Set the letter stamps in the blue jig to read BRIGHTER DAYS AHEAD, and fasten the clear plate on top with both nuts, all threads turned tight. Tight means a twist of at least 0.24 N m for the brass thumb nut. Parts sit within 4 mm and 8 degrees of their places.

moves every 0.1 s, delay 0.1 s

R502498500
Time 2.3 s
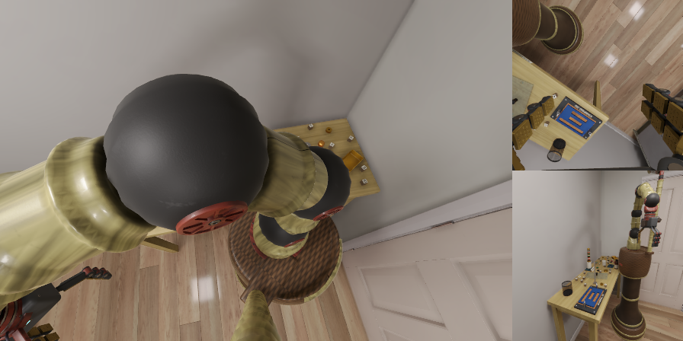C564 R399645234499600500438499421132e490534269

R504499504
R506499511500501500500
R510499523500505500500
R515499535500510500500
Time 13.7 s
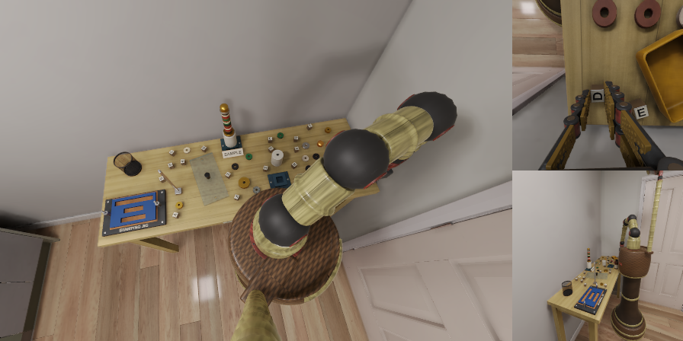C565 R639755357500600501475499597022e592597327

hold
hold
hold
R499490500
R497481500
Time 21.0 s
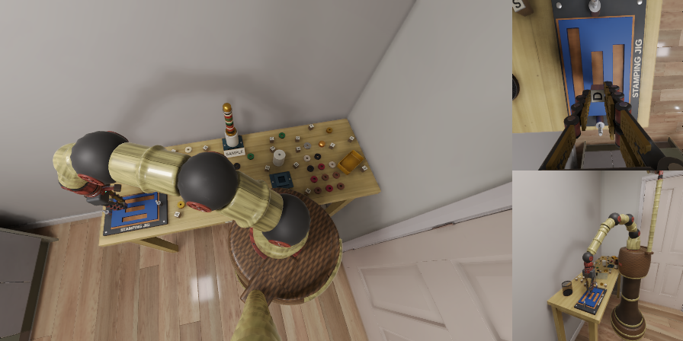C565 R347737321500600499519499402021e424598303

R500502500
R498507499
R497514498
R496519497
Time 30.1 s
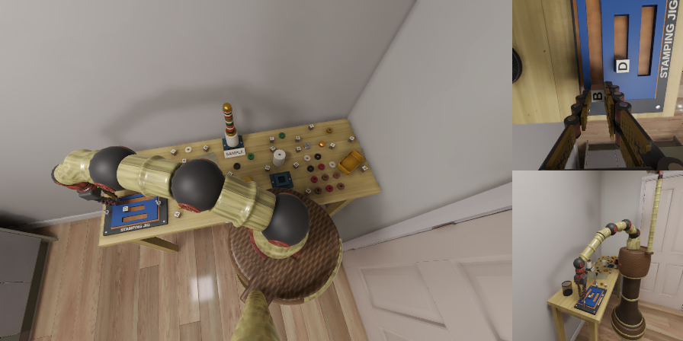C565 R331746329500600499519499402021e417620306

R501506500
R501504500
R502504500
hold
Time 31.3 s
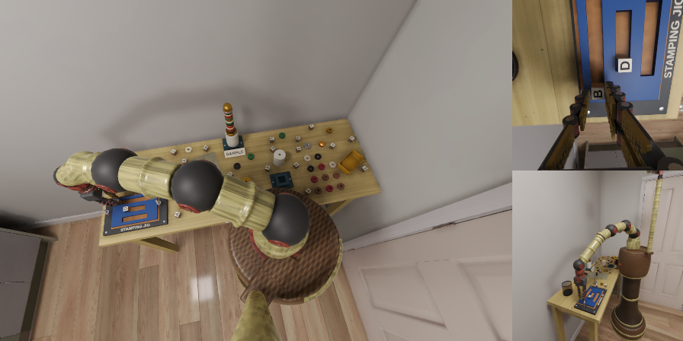C565 R331744329500600499517499402025e418617306

R512449508500513500500
R517451512500518500500
R523456517500520499500
R525459520500521499500
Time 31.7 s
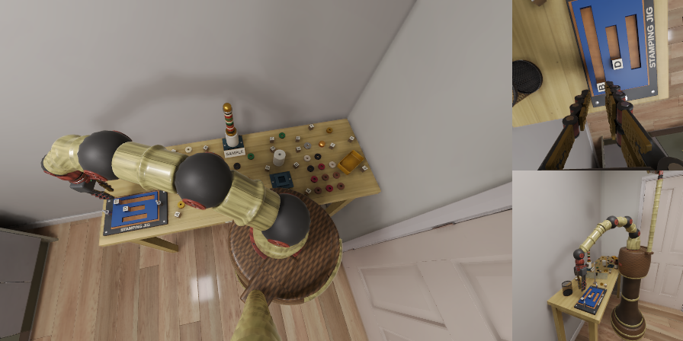C565 R337725333499600499495499400028e424599308

R528463522500521499500
R530466523500521499500
R533469525500520499500
R535471526500520499500
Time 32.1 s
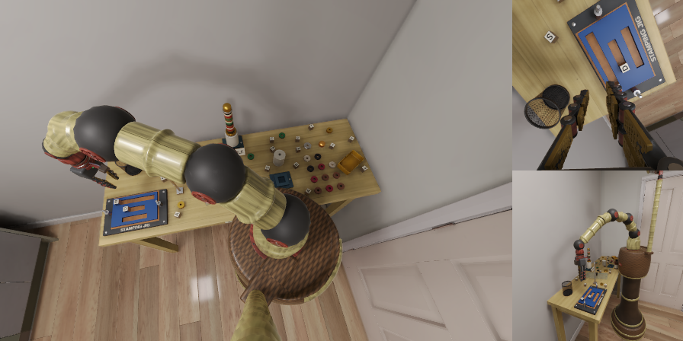C565 R348712342499600499466499406029e432585312

R537476528500521499500
R537479529500521499500
R539484530500520499500
R538486530500520500500
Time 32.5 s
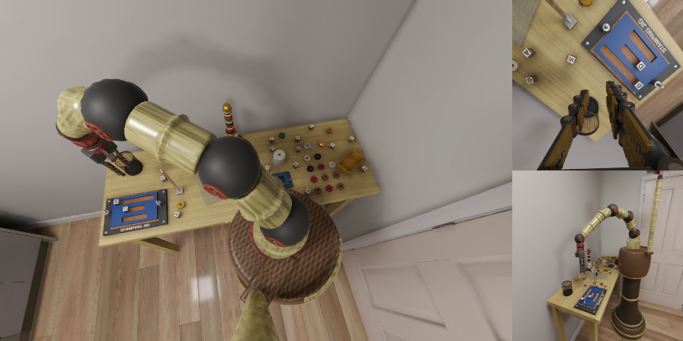C565 R362704354499600499441499420029e442575316

R539490531500520500500
R540493531500521499500
R541496531500521499500
R540498531501520499500
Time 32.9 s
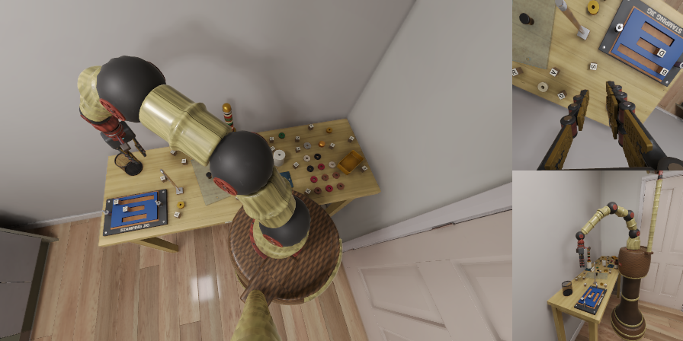C565 R378701367499600499420498441029e451569322

R540501531501520499500
R540502531500520499500
R539504531500520500500
R539507531500520500500
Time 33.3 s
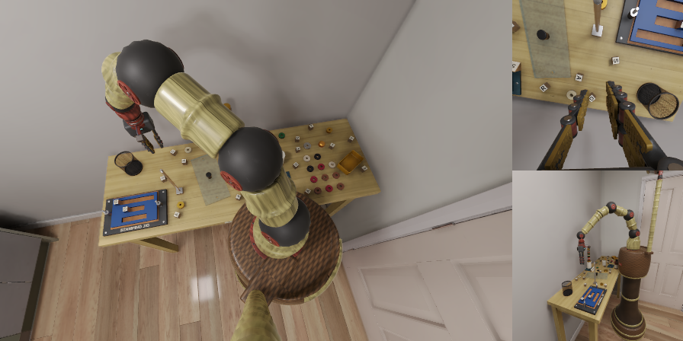C565 R393702379499600500406499466029e458567328

R539512529500520500500
R538514529501520499500
R537518528501520499500
R535521527501520500500
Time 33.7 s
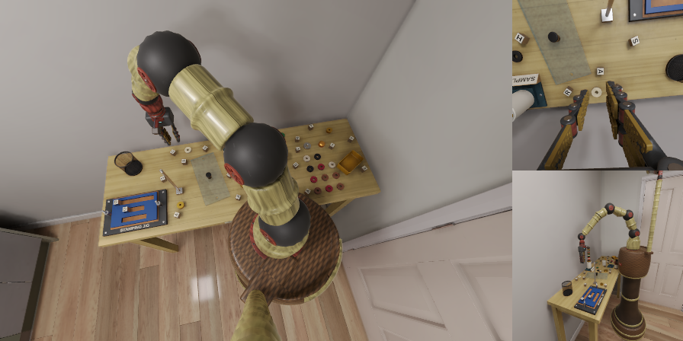C565 R408709391499600500400499494029e463569335

R533525525500521500500
R531528523500521500500
R529533521501520499500
R526535519501520499500
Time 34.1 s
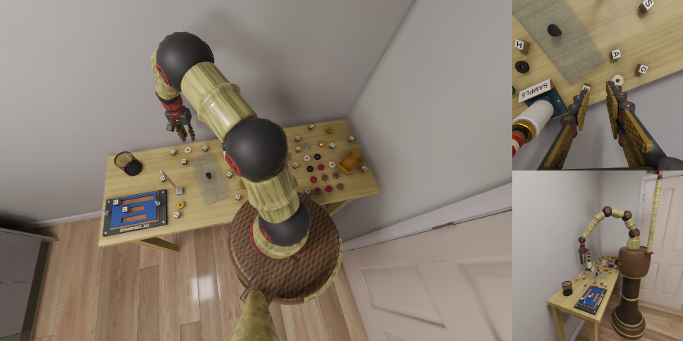C565 R421721401499600500403499524029e467576344

R522538516501520500500
R518540512501519500500
R513541507501515500500
R507538503501510500500
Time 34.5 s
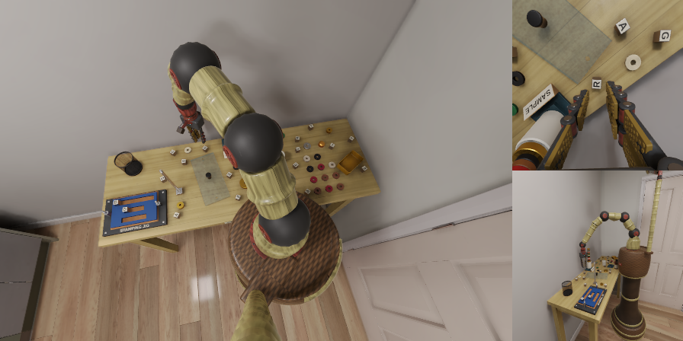C565 R428738407499600500412500548029e467588352

R503528500501505500500
R500516499
R500505498
hold
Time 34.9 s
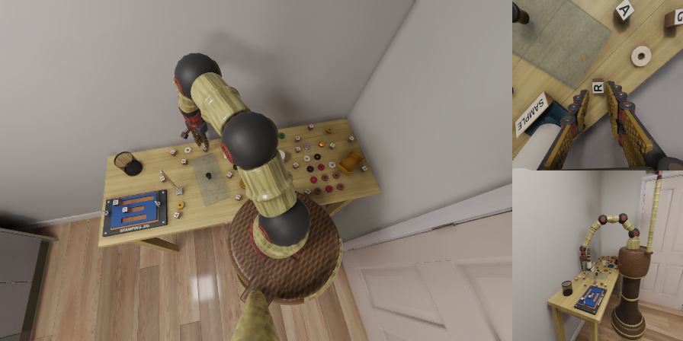C565 R429747408500600500415500552029e466594354

hold
R500498499
hold
hold
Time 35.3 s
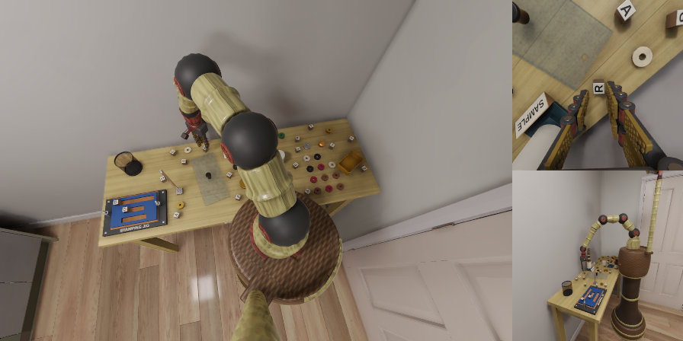C565 R429747408500600500415499552029e466594355

R499498498
R499498498
R499498498
hold
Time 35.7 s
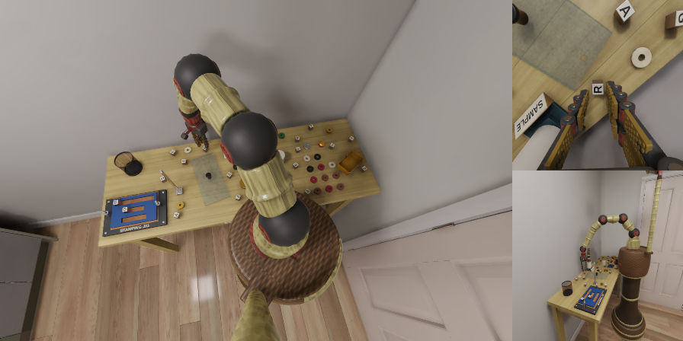C565 R429747408500600500415499552029e466594354

hold
hold
R501504499
R501509499
R501513498
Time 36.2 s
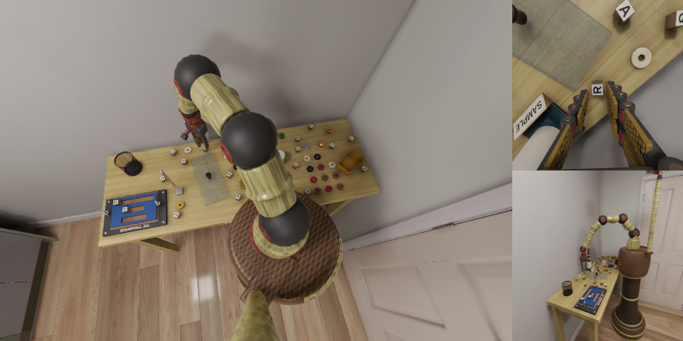C565 R429749408500600500415500552029e465596355

R500513499
R500511499
R500507499
R501503498
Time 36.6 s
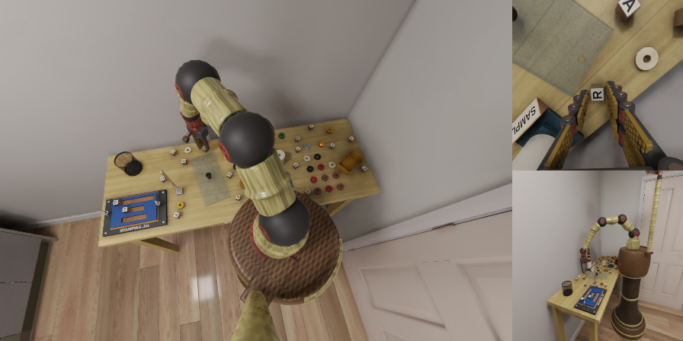C565 R429755408500600500415500552029e465600356

hold
hold
R500498499500501500485
hold
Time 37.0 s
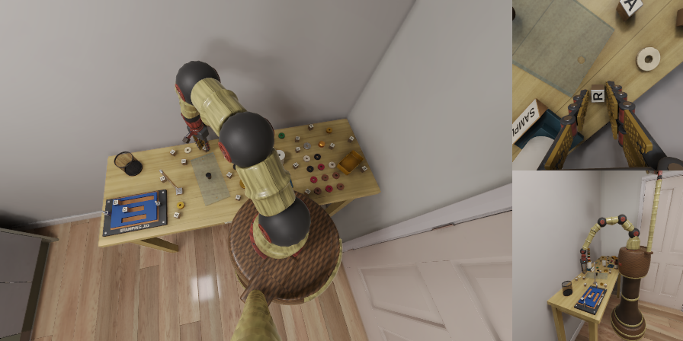C565 R429755408500600500415500552029e464601356

R500498499
hold
hold
hold
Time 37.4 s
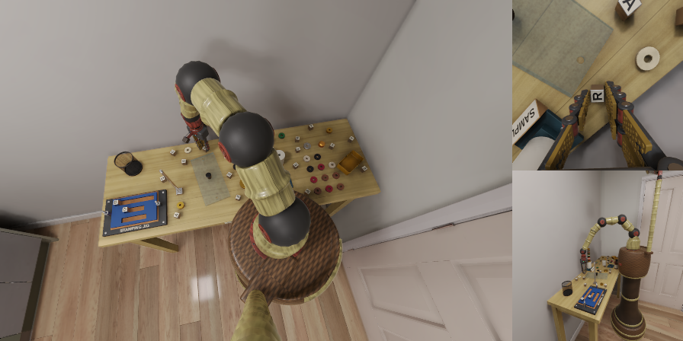C565 R429755407500600500415500553022e465601356

hold
hold
hold
hold
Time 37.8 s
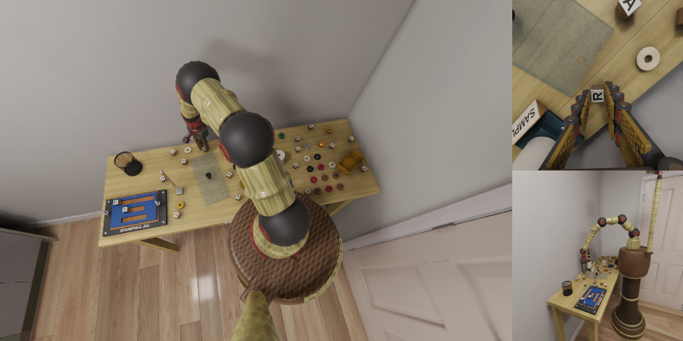C565 R429755408500600500415500553022e464601356

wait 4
R501498498
Re502507496
hold
hold
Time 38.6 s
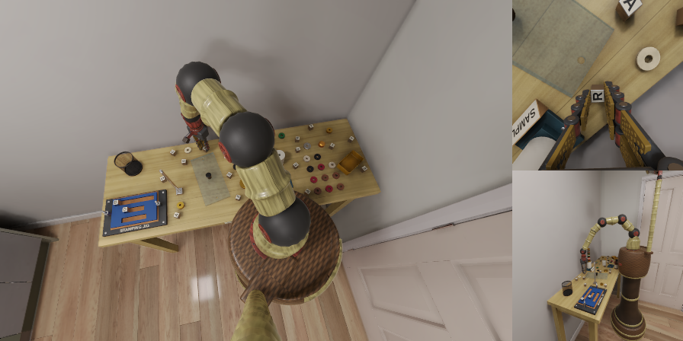C565 R429755407500600500415499553021e465601356

hold
R501491499
R500481499500499500500
R498465498501495500500
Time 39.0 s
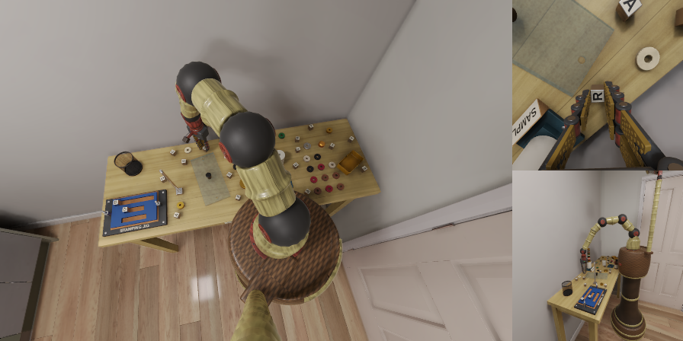C565 R429752407499600500415499552021e466598355

R495455495500490500500
R490451491500485500500
R485454488499482500500
R481458485499480500500
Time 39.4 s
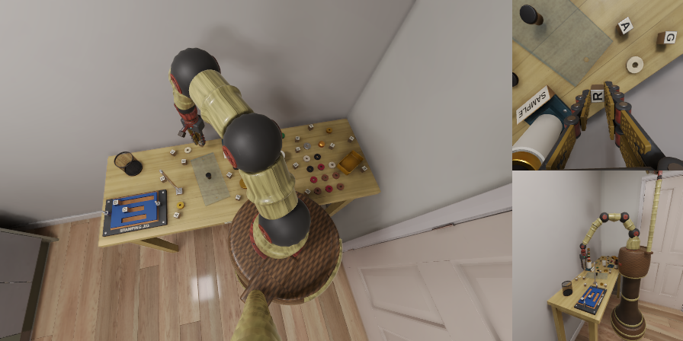C565 R425734405499600501406499535021e466585349

R478461483499480500500
R475464481500480500500
R473465479500480500500
R471468476500480500500
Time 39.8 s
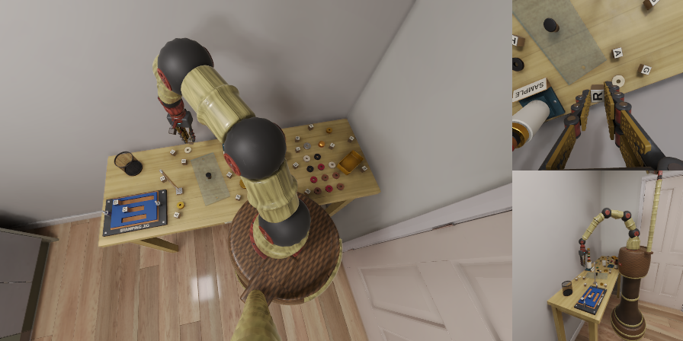C565 R417721399499600501401499511021e465578343

R470472474499480500500
R469476473499480500500
R469479473499480500500
R467481473500480500500
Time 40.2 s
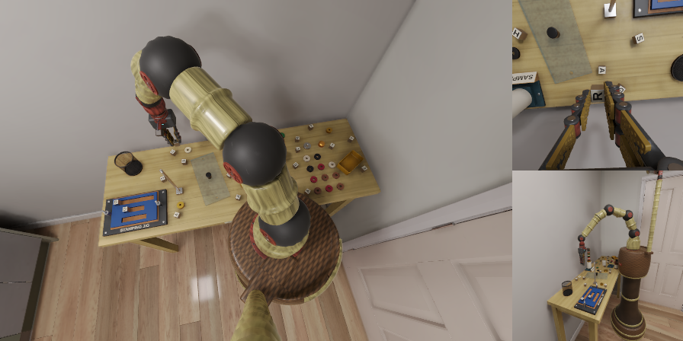C565 R404710389499600500402499482021e462571335

R467484472500480500500
R467486470499480500500
R466488470499480501500
R466490471500480501500
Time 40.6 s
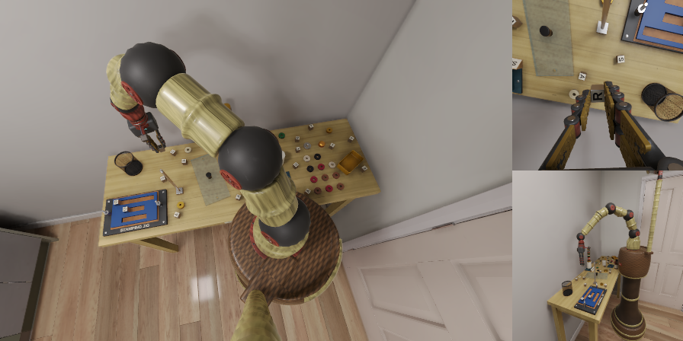C565 R388704375500600500413500451021e455569326

R467493470500480501500
R467495470499480500500
R466497470499480500500
R466500470499480501500
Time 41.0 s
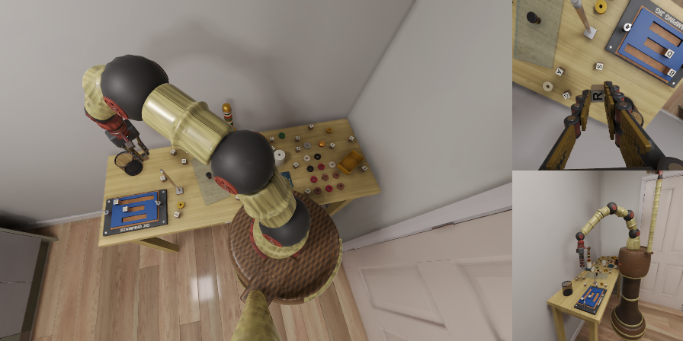C565 R373702363500600500430500429021e447571320

R467503470500480501500
R468506470500480501500
R469509470500480501500
R470514470499480501500
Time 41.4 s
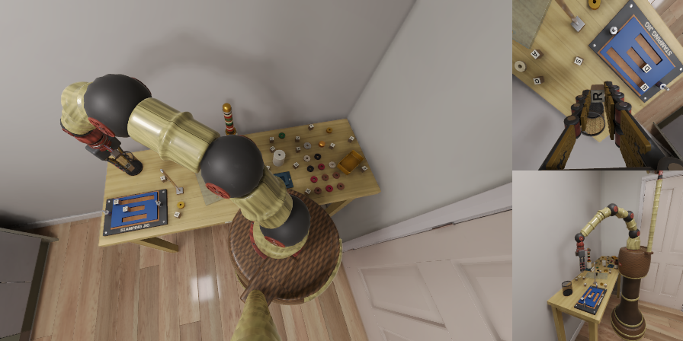C565 R361705352500600500450500413021e442575316

R470516472499480501500
R472520473500481501500
R474524474500481501500
R476528475500480501500
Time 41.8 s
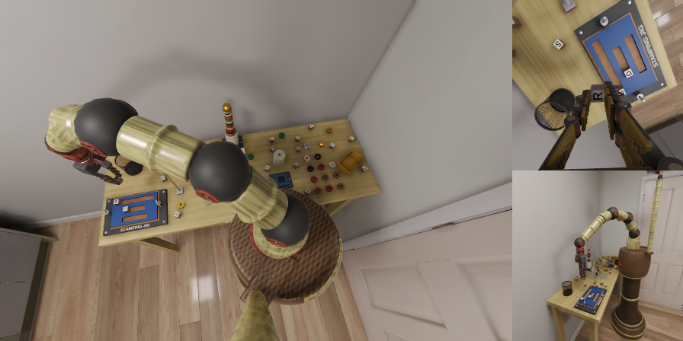C565 R347714339501600500480500402021e431587310

R478529477499480501500
R482534480499480501500
R487537484500481501500
R492538490500484501500
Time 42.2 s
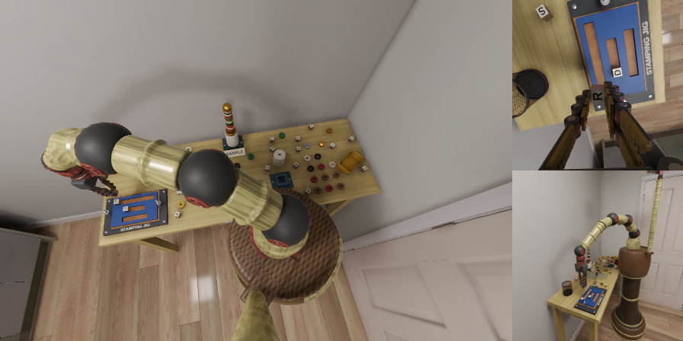C565 R338729331501600499508499400021e423601307

R496534495500489501500
R500526498500494501500
R502515500
R503505500
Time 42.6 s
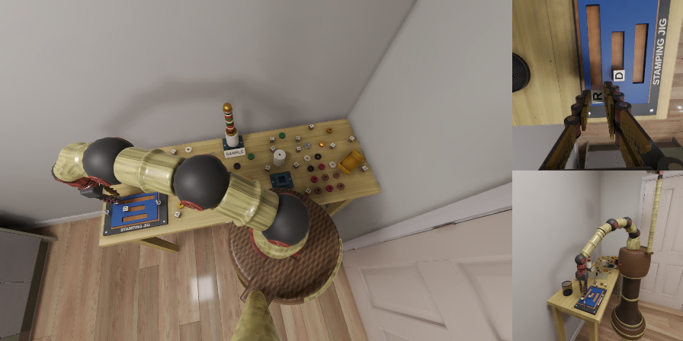C565 R337740329501600499519499402021e421609307

hold
hold
hold
hold
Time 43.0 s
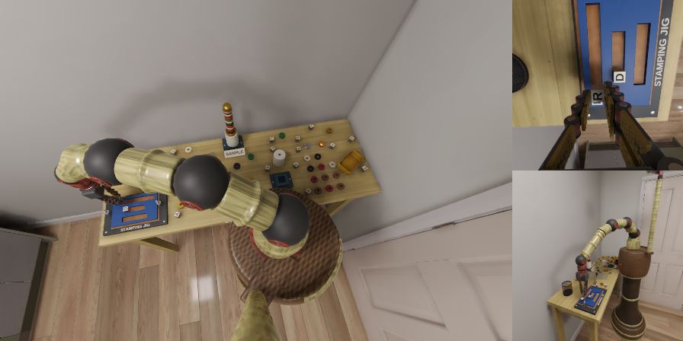C565 R337741329500600499519499402021e420610307

hold
R502498501
R503498502
hold
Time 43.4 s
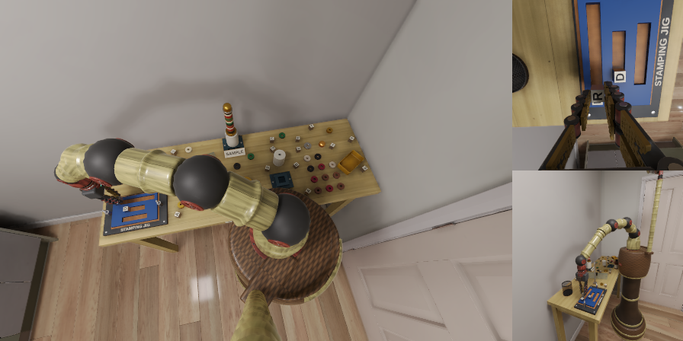C565 R337741329500600499519499402021e420610307

hold
hold
R502504500
R501510500
R501514500
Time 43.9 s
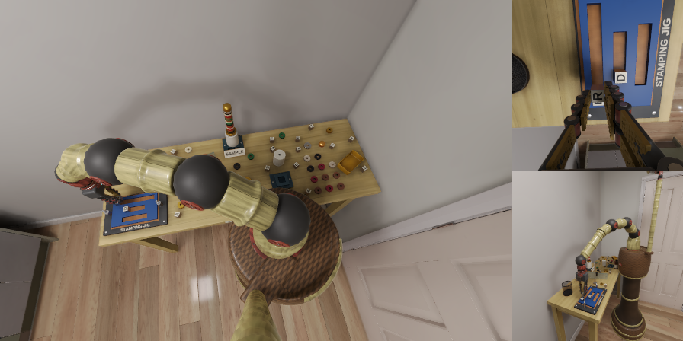C565 R337743330500600499519499402021e420612307

R500511500
R501508500
R501505500500500501500
R501504500
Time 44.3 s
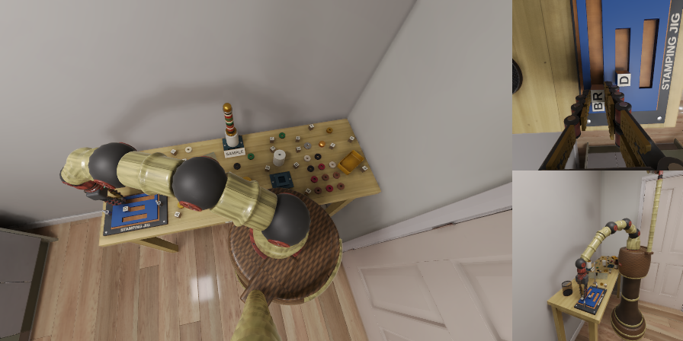C565 R337748330501600499519499402021e419616307

R502504500
R502503500
hold
hold
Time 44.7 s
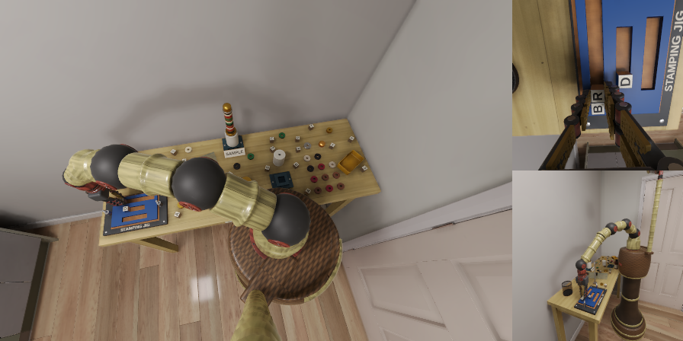C565 R336750330500600499519499402021e419618307

hold
R502498500500500500510
R502498500500500500503
R502495500
R502488500
R503475501
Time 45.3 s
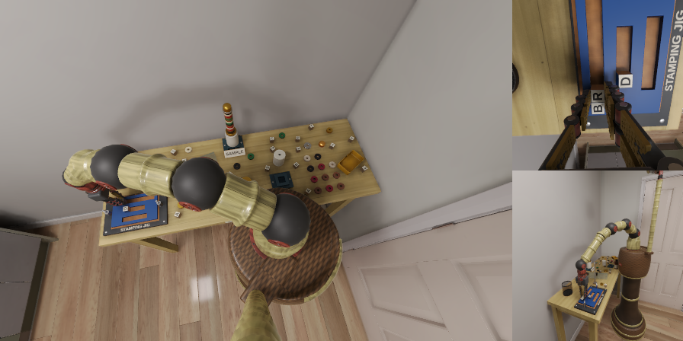C565 R337749330500600499519499402025e419616307

R506461503
R515455509500501500504
R528458518500502500500
R539467526499503500500
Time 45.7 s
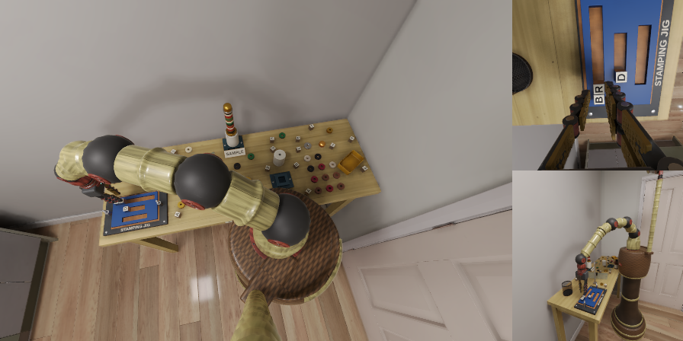C565 R341735332500600500518500402025e425601309

R545476530499504499500
R549483532500505499500
R550486531500505499500
R550486529500505499500
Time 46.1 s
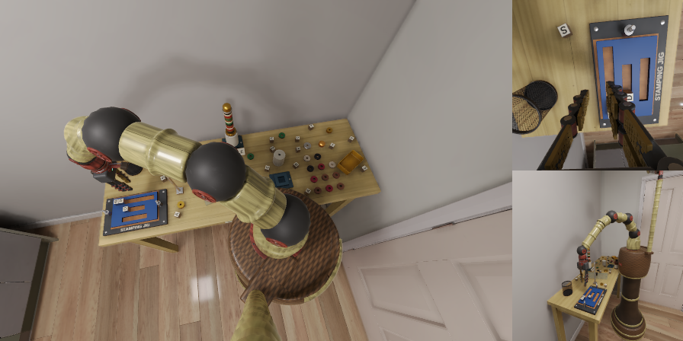C565 R355727343499600499513499401029e432590313

R551486528500505499500
R552486527500505499500
R554488527500505499500
R554489526500505499500
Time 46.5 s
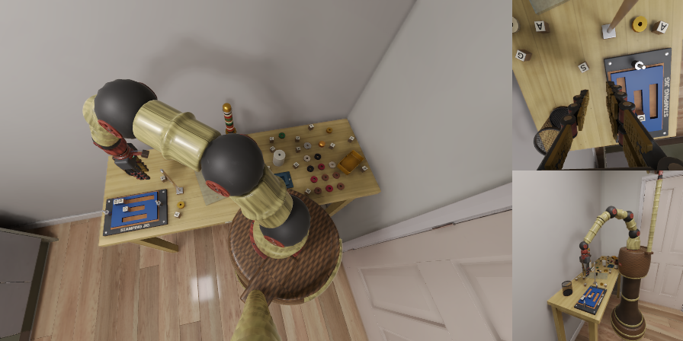C565 R376722354499600499506499400029e443579319

R554490525500505499500
R553490524500505499500
R554491523500505499500
R555492522500505500500
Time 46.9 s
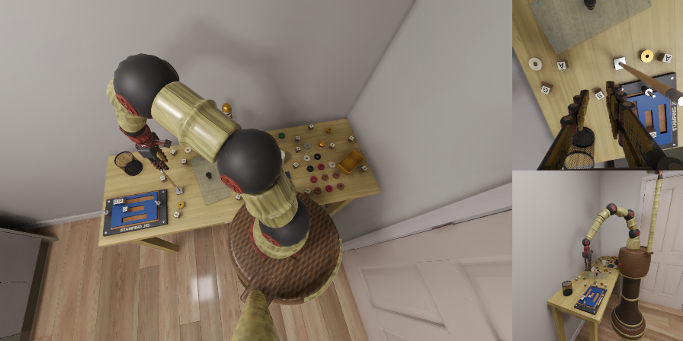C565 R399718366499600499498499400029e458569326

R556493521501505500500
R557494521501505499500
R556494520500505499500
R557495518500505499500
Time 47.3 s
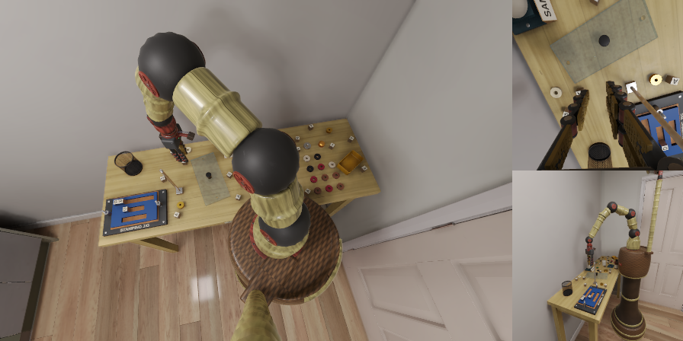C565 R422716374499600499491499400029e470563330

R556495518500505499500
R557496517500505499500
R557497516500505499500
R558498514500505499500
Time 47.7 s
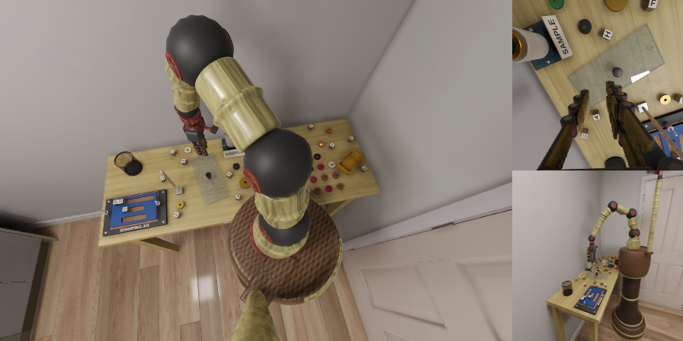C565 R445714382499600499484499401029e482560333

R557498514501505499500
R557499513501505499500
R557499513500505499500
R557500513500505499500
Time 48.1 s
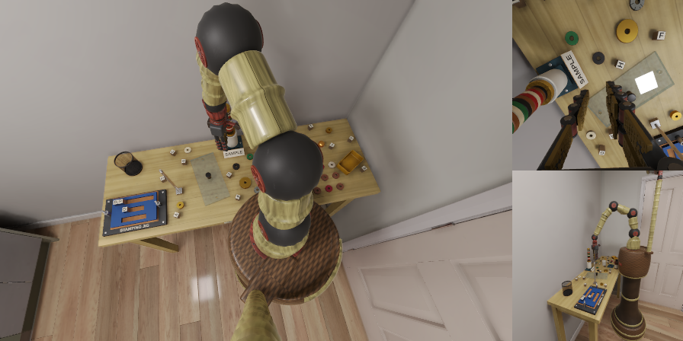C565 R465714387499600499478499403029e491558335

R557501513500505499500
R558502512500505499500
R558502511501505499500
R557502511501505499500
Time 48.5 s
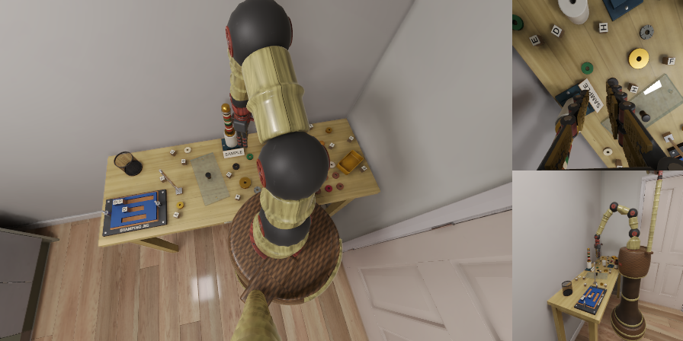C565 R491715393498600499470498405029e506558339

R557503511500505499500
R557504511500505499500
R557505511500505499500
R557505511501505498500
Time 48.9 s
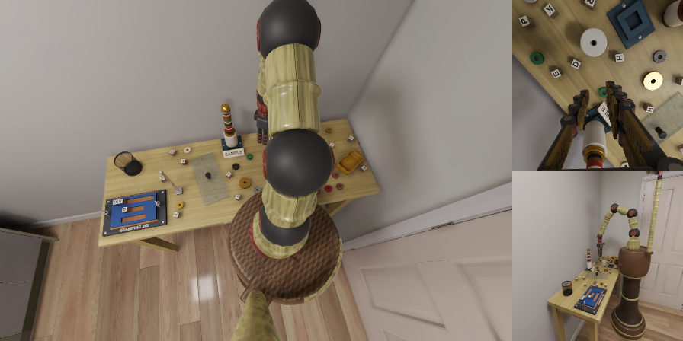C565 R512717397498600499464498407029e515560342

R558505510501505498500
R557506510500505499500
R557507510500505499500
R557508510501505499500
